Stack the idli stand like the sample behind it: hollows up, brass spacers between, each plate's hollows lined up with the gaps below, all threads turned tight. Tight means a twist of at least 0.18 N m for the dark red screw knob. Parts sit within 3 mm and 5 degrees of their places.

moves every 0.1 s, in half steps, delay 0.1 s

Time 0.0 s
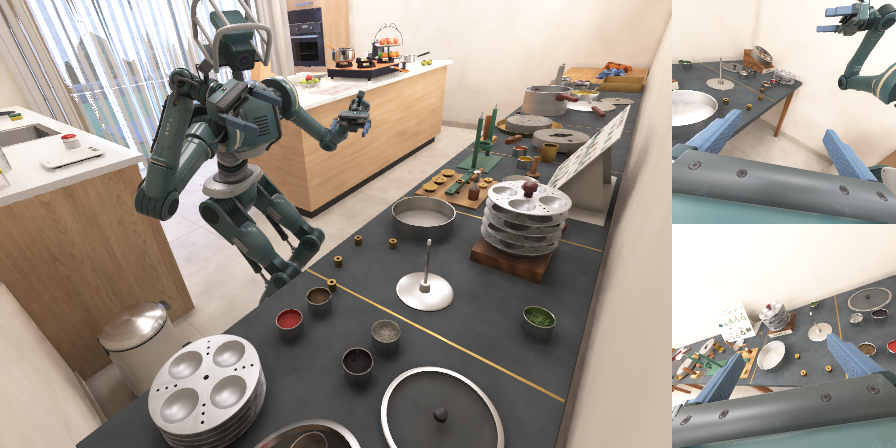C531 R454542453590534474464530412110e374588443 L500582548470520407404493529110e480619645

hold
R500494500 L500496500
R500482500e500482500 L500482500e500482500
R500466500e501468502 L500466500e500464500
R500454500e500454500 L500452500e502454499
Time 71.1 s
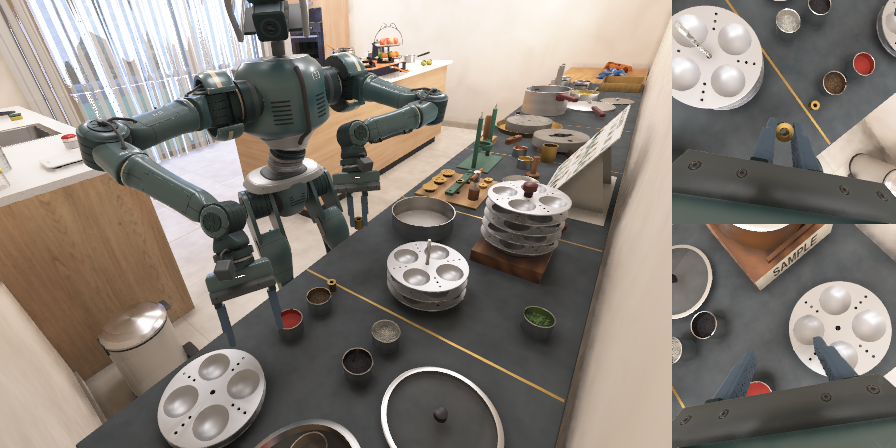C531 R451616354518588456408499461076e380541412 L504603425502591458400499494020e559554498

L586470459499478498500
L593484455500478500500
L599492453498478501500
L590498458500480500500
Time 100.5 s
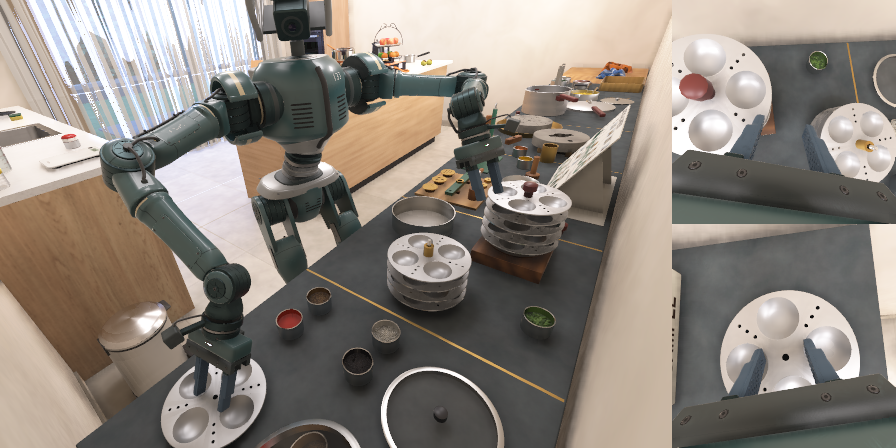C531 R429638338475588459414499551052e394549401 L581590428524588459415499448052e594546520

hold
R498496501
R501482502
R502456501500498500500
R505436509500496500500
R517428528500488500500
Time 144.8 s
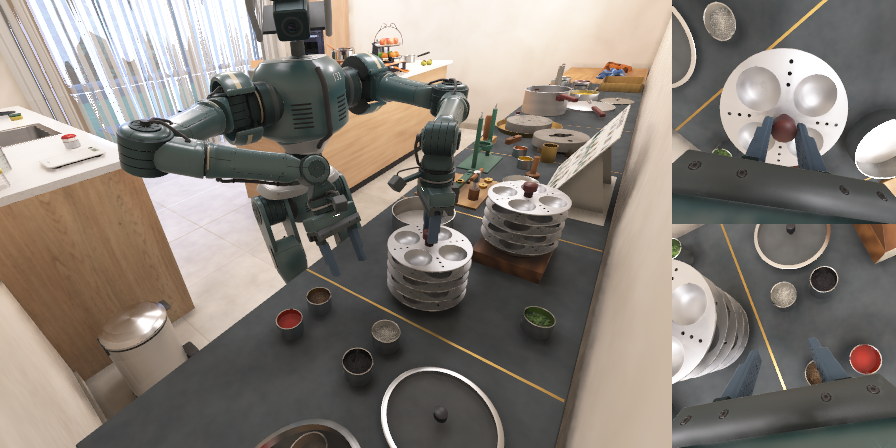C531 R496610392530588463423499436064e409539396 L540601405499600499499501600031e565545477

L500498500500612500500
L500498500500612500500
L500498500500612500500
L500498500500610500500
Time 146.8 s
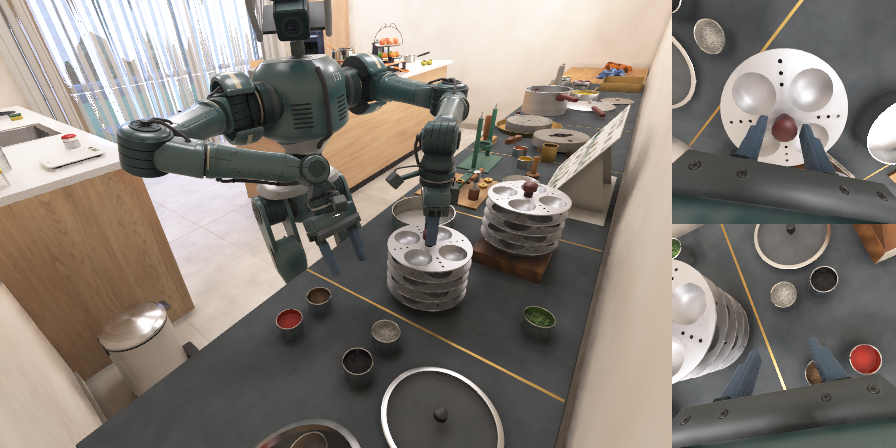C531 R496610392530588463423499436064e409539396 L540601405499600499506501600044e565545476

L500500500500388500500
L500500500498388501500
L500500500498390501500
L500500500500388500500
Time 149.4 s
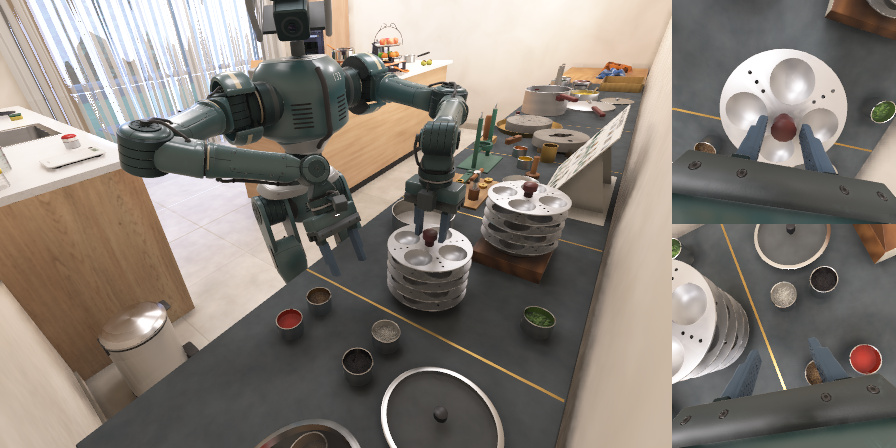C531 R496610392530588463423499436064e409539396 L540601405500600500578500438041e565547476

hold
L500500500500500500497
hold
L500500500500500500497
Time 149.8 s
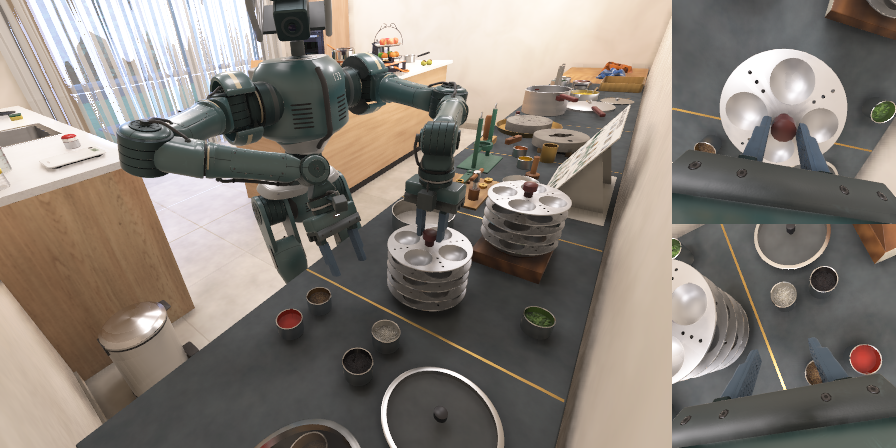C531 R496610392530588463423499436064e409539396 L540601405500600500578500438035e565547476

hold
L500500500500500500497
hold
L500500500500508500500
L500500500500542500500
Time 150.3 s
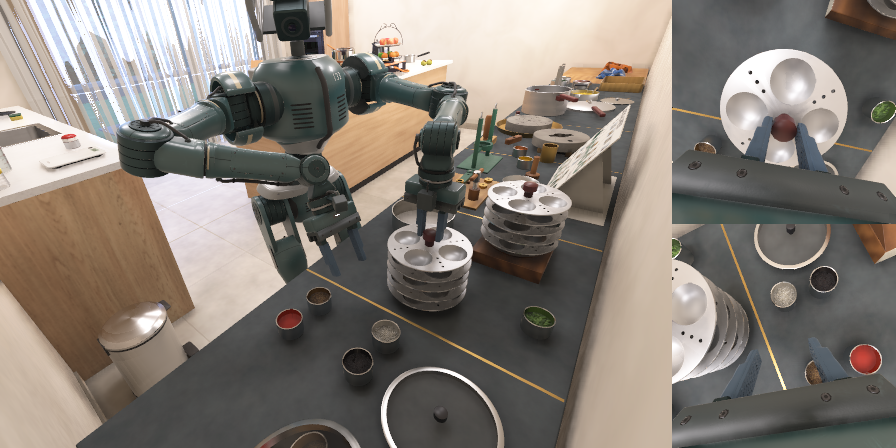C531 R496610392530588463423499436064e409539396 L540601405500600500578500438031e565547476

L500500500500580500500
L500500500500600500500
L500500500500606500500
L500500500500604500500
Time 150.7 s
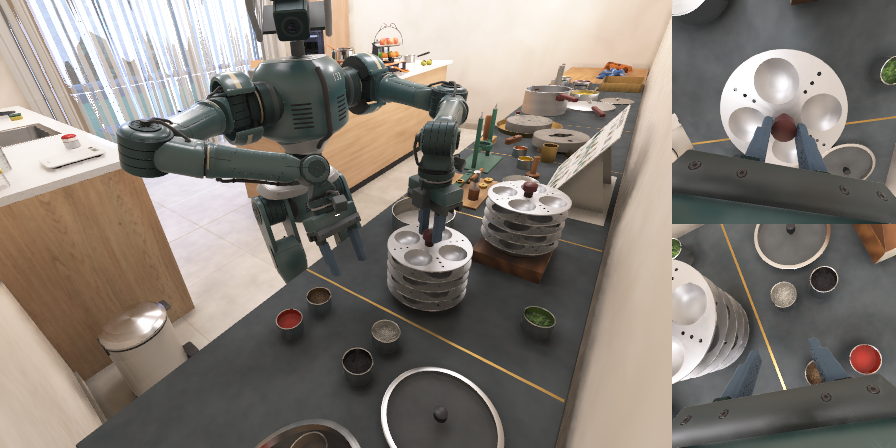C531 R496610392530588463423499436064e409539396 L540601405500600500539500408031e565547476

L502500499500604500500
L502500499500604500500
L502500499500604500500
L502500499499604498500
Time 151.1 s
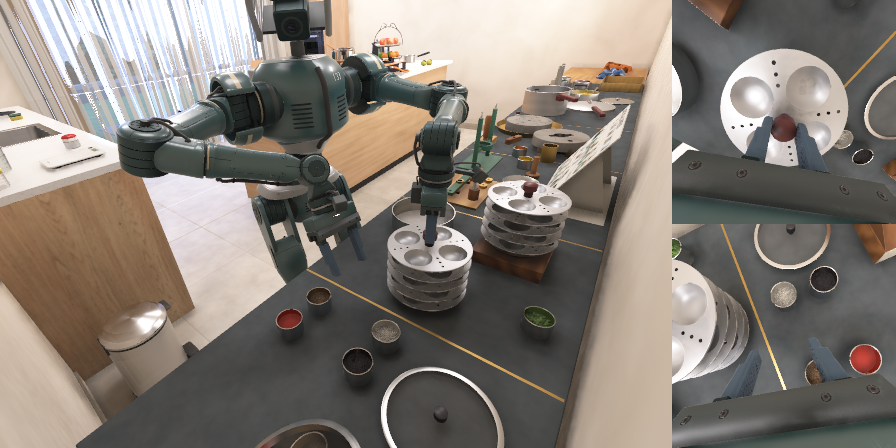C531 R496610392530588463423499436064e409539396 L540601405500600500464499407031e565546476

L502500499499604498500
L500500500500604500500
L500500500500604500500
L500500500500604500500
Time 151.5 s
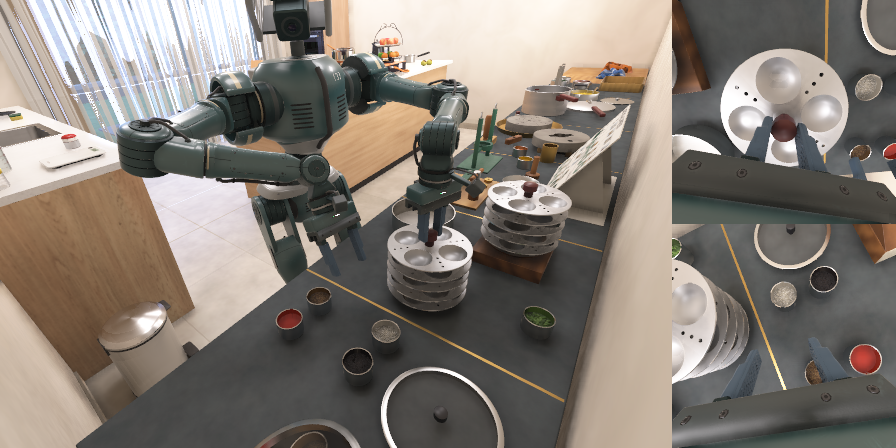C531 R496610392530588463423499436064e409539396 L540601405500600499414500449031e565546476

L500500500500604500500
L500500500500604500500
L500500500500606500500
L499500498500604500500
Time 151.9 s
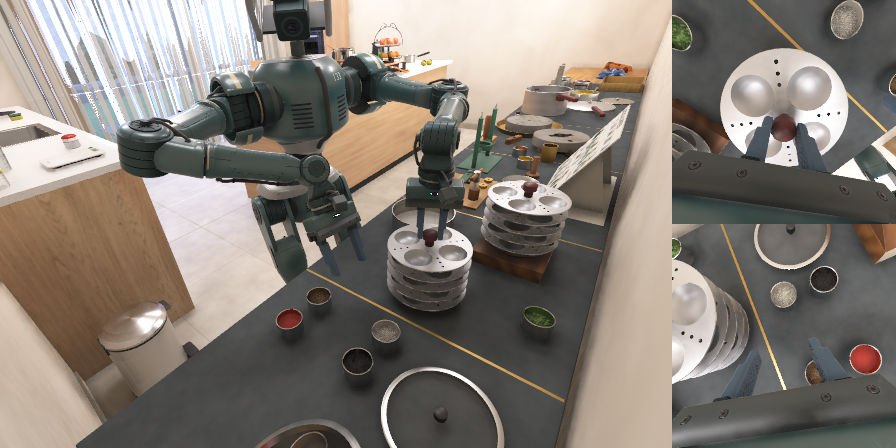C531 R496610392530588463423499436064e409539396 L540601405499600499405500532031e565545477

L500500500500604500500
L500500500500604500500
L500500500500606500500
L500498500500604500500
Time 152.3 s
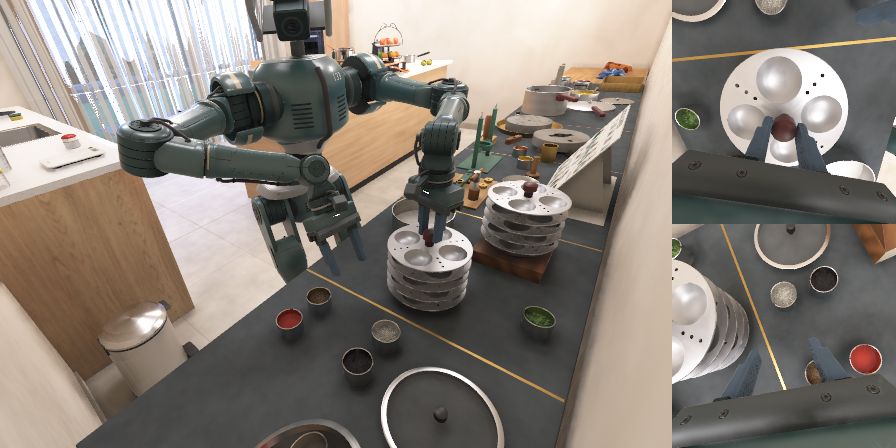C531 R496610392530588463423499436064e409539396 L540601405499600499455500589031e565545476

L500498500500604500500
L500498500500604500500
L500498500500604500500
L500498500500604500500
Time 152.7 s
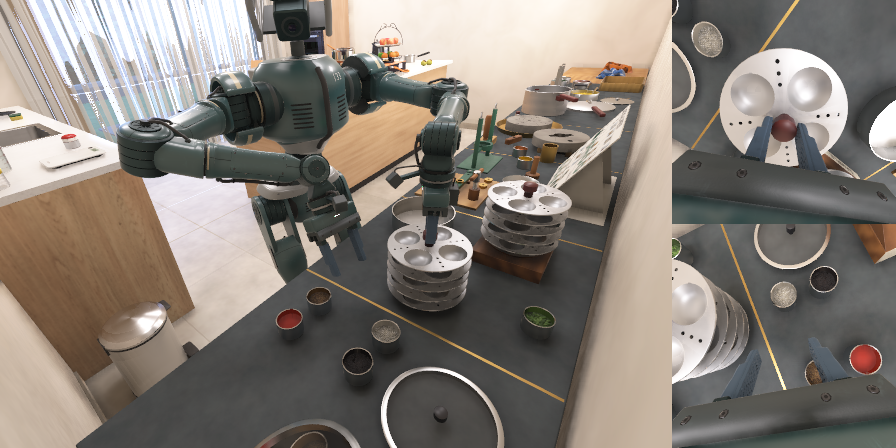C531 R496610392530588463423499436064e409539396 L540601405499600500529501596031e565545476

L500498500500596500513
L500498500500562500500
hold
hold
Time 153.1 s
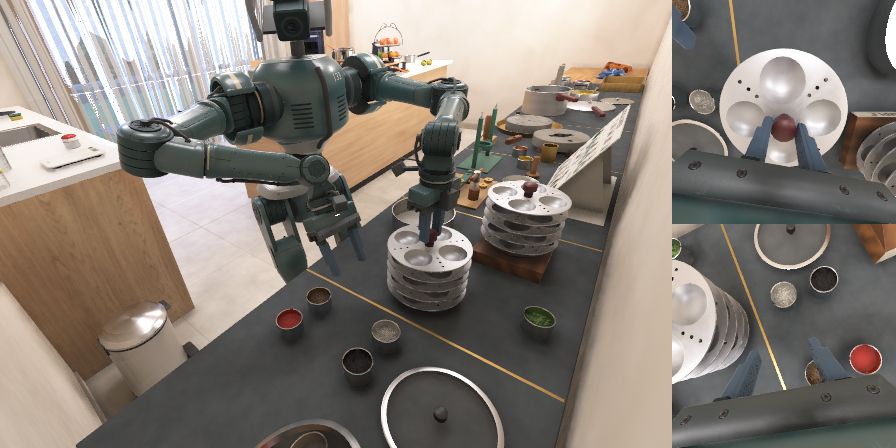C531 R496610392530588463423499436064e409539396 L540601405499600500581501559031e565545476

hold
hold
L500500500500500500500
hold
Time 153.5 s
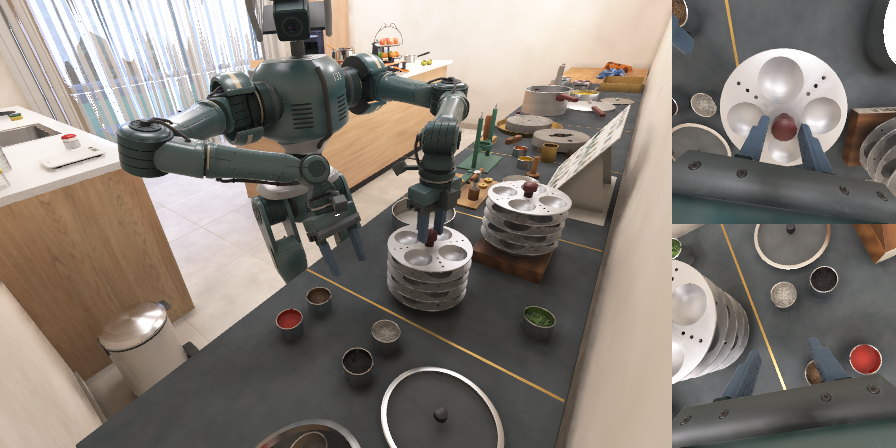C531 R496610392530588463423499436064e409539396 L540601405499600500582501558044e565544476

L500502500500494500500
L500500500500462500500
L500500500500426500500
L500500500500408500500
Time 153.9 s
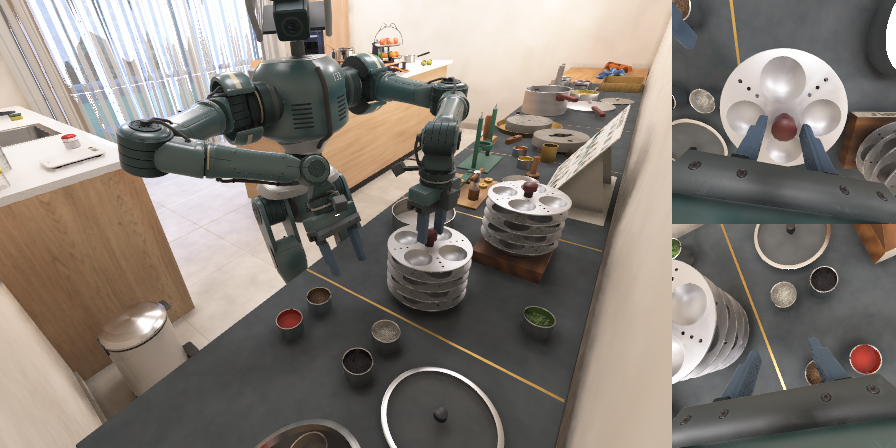C531 R496610392530588463423499436064e409539396 L540601405499600500575501567044e565544476

L500500500500406500500
L500500500500406500500
L500500500500406500500
L500500500500406500500
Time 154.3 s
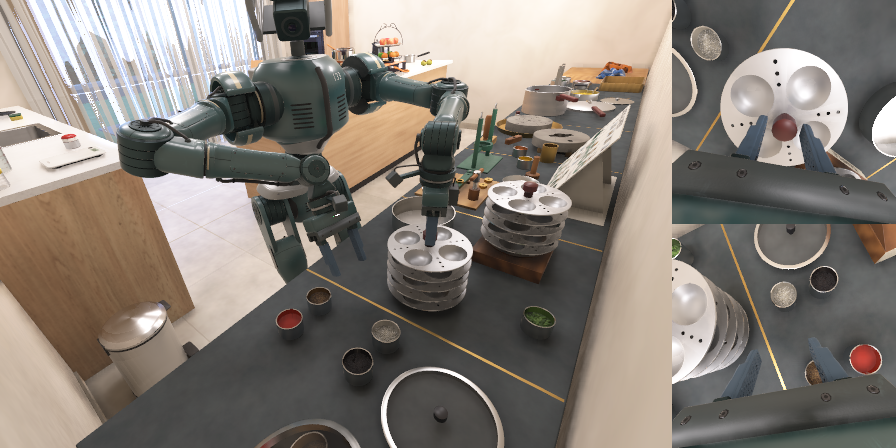C531 R496610392530588463423499436064e409539396 L540601405499600500516501599044e565545476

L500500500500406500500
L500500500500406500500
L500500500498406501500
L500500500498406501500
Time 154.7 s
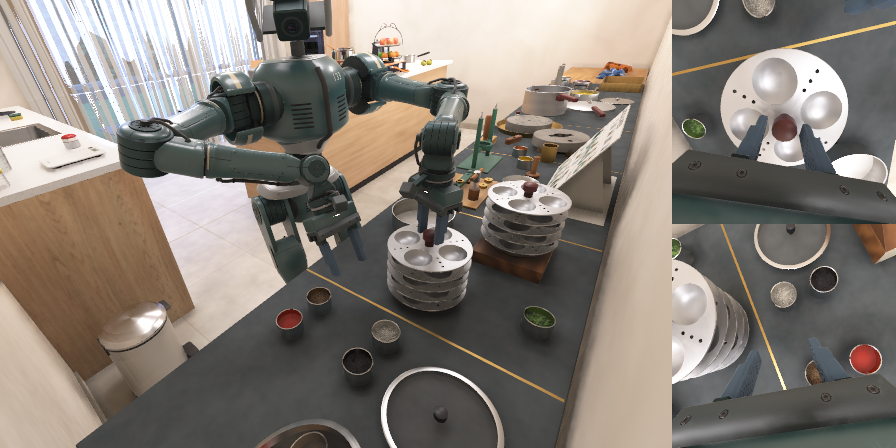C531 R496610392530588463423499436064e409539396 L540601405499600499456500590044e565545476

L500500500500412500500
L500500500500444500500
L500500500500480500500
hold
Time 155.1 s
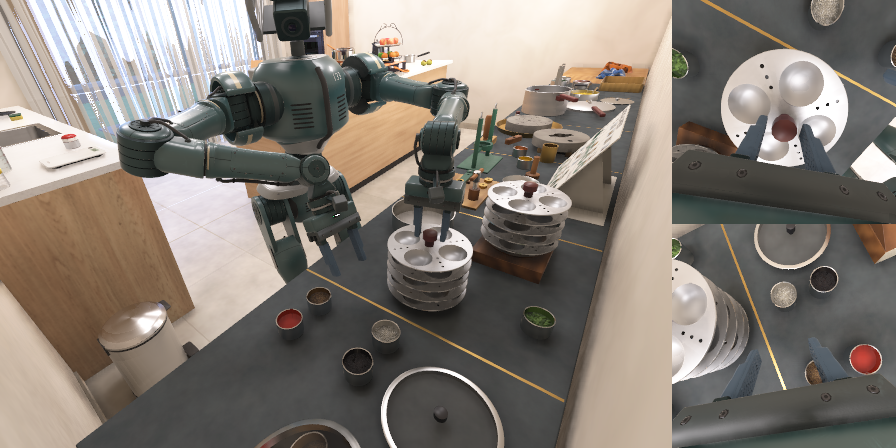C531 R496610392530588463423499436064e409539396 L540601405500600499410500543044e565545477

hold
L500500500500480500500
L500500500500462500495
L500500500500472500500
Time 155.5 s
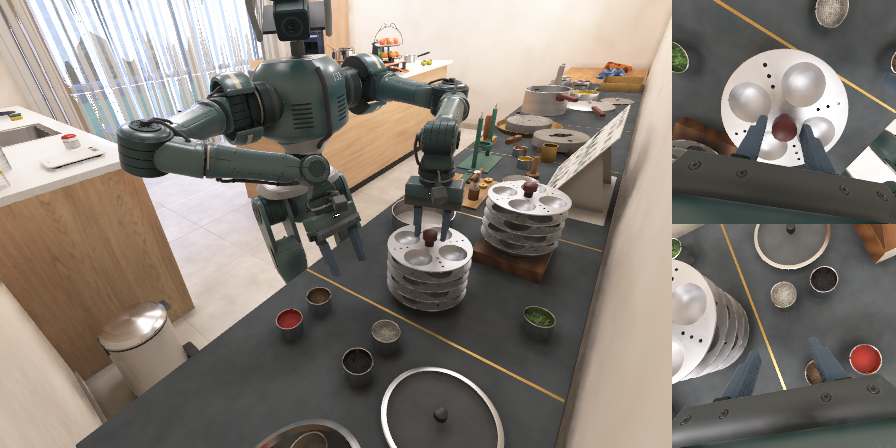C531 R496610392530588463423499436064e409539396 L541601405500600499407500537044e566545477

L500500500500490500495
hold
L500500500500500500495
hold
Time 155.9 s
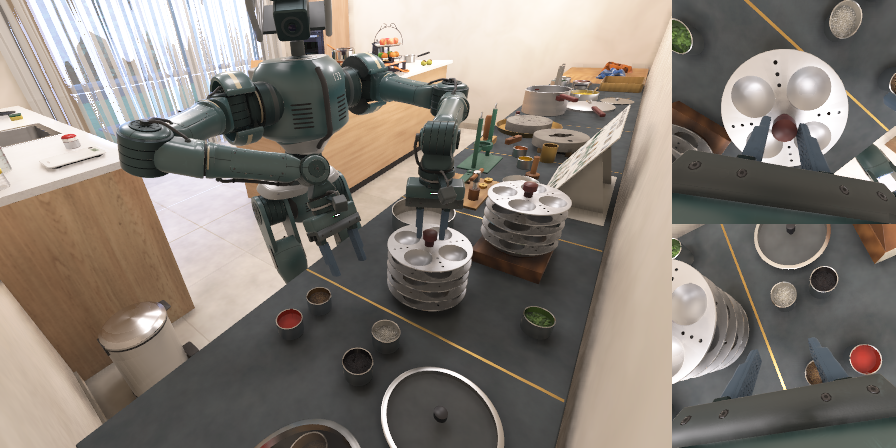C531 R496610392530588463423499436064e409539396 L541601405500600499403500525036e565545477

L500500500500500500495
hold
hold
L500504500
L500506500500508500500
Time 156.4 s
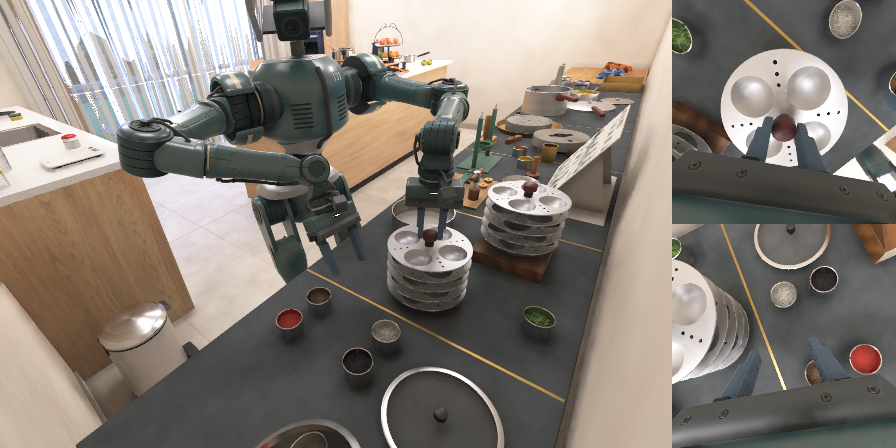C531 R496610392530588463423499436064e409539396 L540601405500600499403500525030e565545477

L500506500500542500500
L500506500500580500500
L500506500500598500500
L500506500500602500500
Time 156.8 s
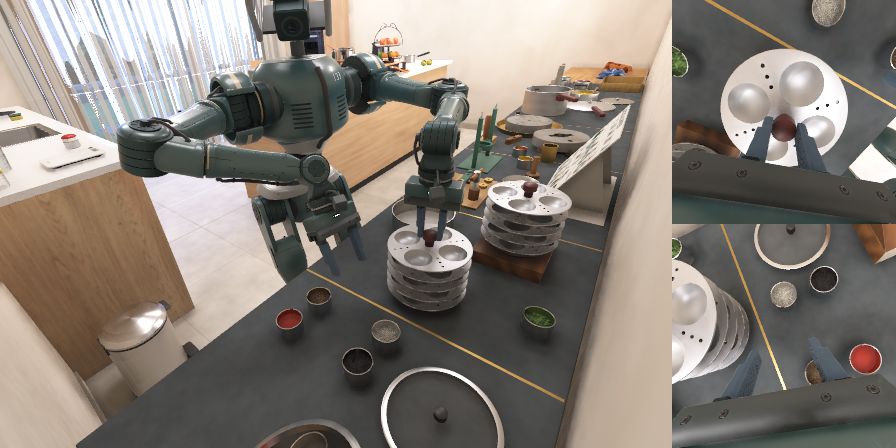C531 R496610392530588463423499436064e409539396 L540601405499600498414500552030e565545477

L500506500500604500500
L500506500499602498500
L500506500499594498500
L500506500500584500500
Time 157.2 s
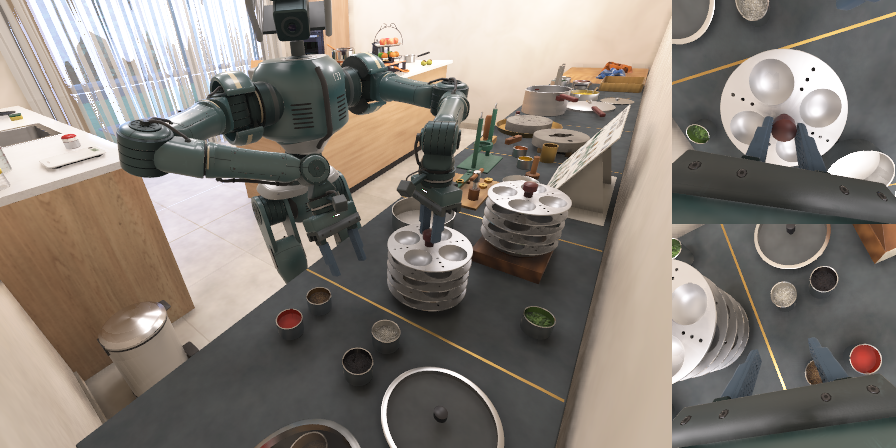C531 R496610392530588463423499436064e409539396 L540601405499600499471501596030e566545477

L500506500500576500500
L500506500500568500500
L500506500500542500500
L500504500502518499500
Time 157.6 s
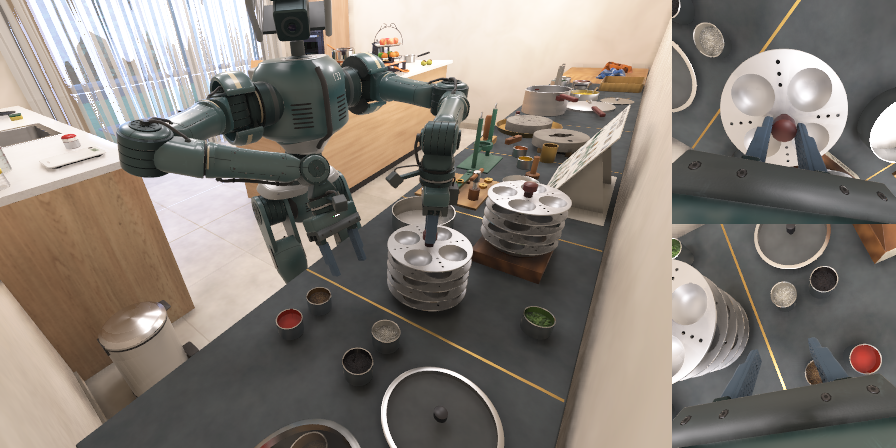C531 R496610392530588463423499436064e409539396 L540601405499600499525501597031e566545477

hold
hold
L502504499500516500500
L502504499499530498500
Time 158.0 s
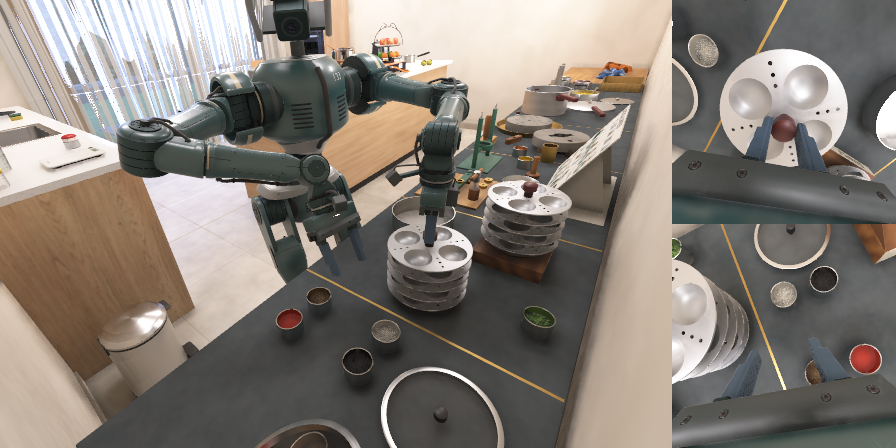C531 R496610392530588463423499436064e409539396 L540601405499600500531501595031e565545476

L500504500499534498500
L500504500500534500500
L498504501500524500500
hold
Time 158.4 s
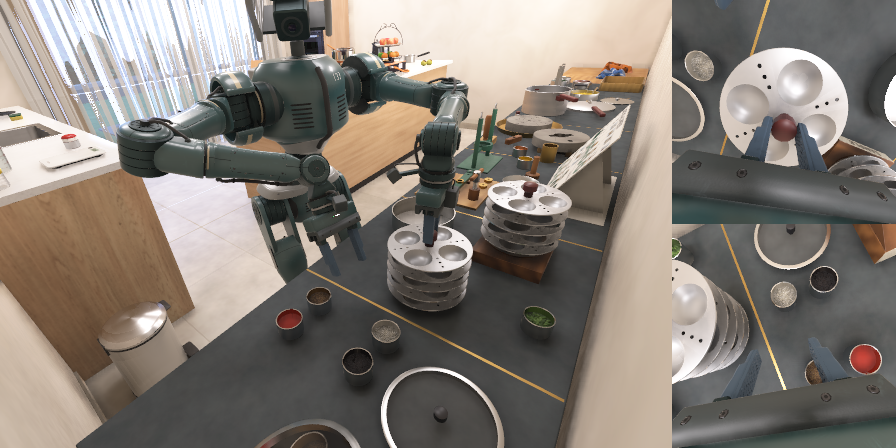C531 R496610392530588463423499436064e409539396 L541601405499600499550501586031e565545476

hold
L500504500500502500521
hold
hold
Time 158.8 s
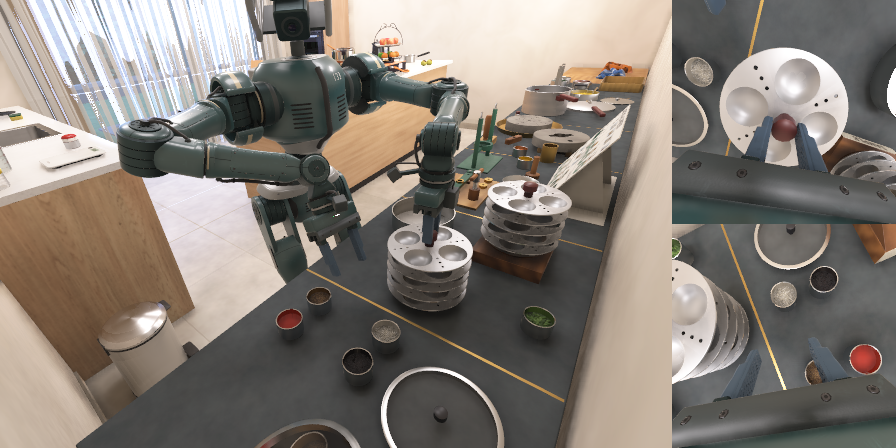C531 R496610392530588463423499436064e409539396 L541602405499600499554501584035e565545476

hold
L498498501
L498492501
L500482500
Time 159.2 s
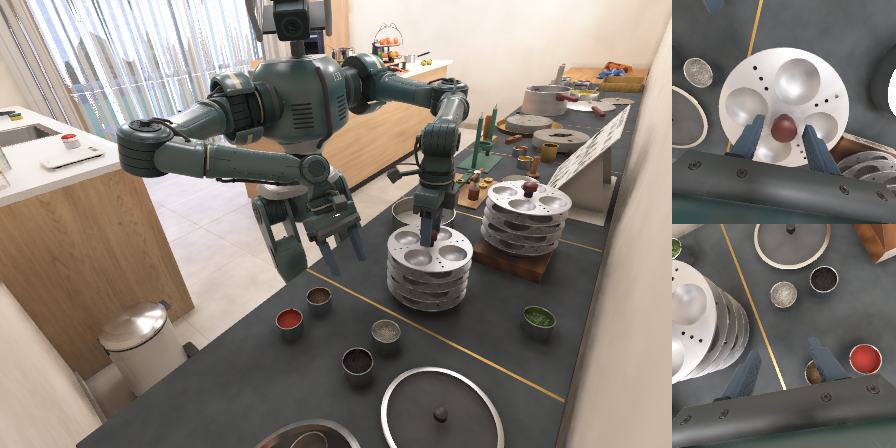C531 R496610392530588463423499436064e409539396 L540602405499600499554501584052e565545476

L501466502
L500452506
L496442522
L493438540
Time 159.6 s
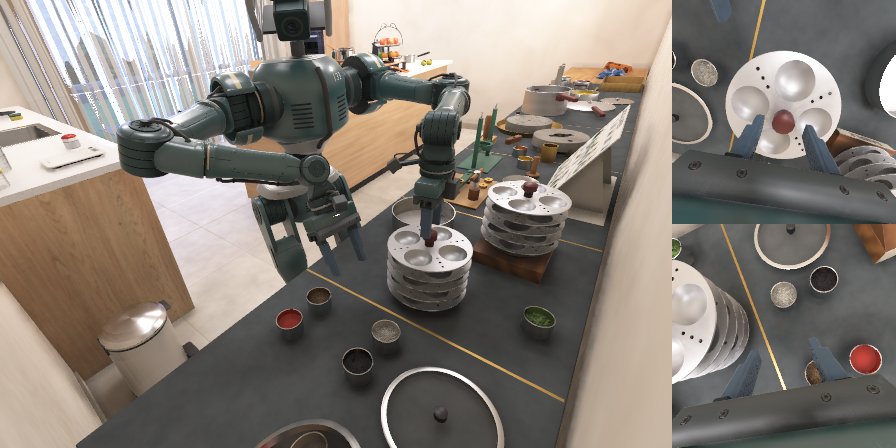C531 R496610392530588463423499436064e409539396 L540597405499600499554501584052e566541477

L491438559
L489438572
L488438577
L489444572
